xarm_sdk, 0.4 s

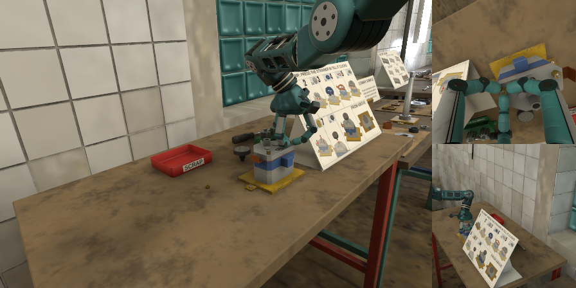R 518 -170 88, 1 0 -100, 70 71 0, 13, tips 0 -15 136, 12 7 136, -13 8 136. Base. Camera 70 353 346, 79 -51 -34, -56 -82 -8
arm.set_servo_cartesian([517.7, -169.7, 88.1, 179.8, 0.3, 135.5])
arm.set_gripper_position(74)
arm.move_thumb(0.0, -15.1, 135.7)
arm.move_index(12.1, 7.0, 135.9)
arm.move_middle(-13.0, 7.5, 135.9)
base.move(0.0, 0.0, 0.0)

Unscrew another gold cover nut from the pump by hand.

arm.set_servo_cartesian([517.3, -170.8, 89.0, 180.0, -0.1, 114.4])
arm.set_gripper_position(37)
arm.move_thumb(0.0, -11.9, 135.7)
arm.move_index(10.1, 6.3, 134.9)
arm.move_middle(-10.8, 6.6, 135.1)
base.move(0.1, 0.0, 0.0)
